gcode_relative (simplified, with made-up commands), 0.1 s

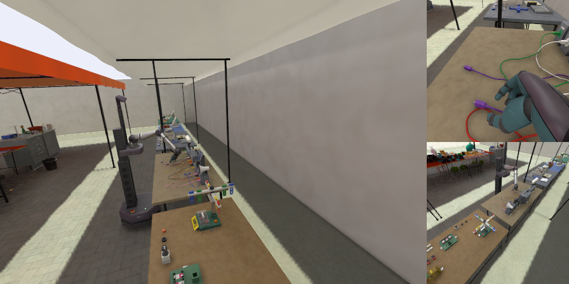R 473 -172 49, -55 12 -83, 22 98 0, 15, tips 15 25 125, 15 68 125, 7 44 74, -10 40 66, -21 39 59. Base. Camera 386 -2406 882, 28 92 -27, 95 -31 -5

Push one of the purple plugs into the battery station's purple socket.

G91 G1 X-5.4 Y3.1 Z-3.8 A0.0 B0.0 C0.0 S15.2
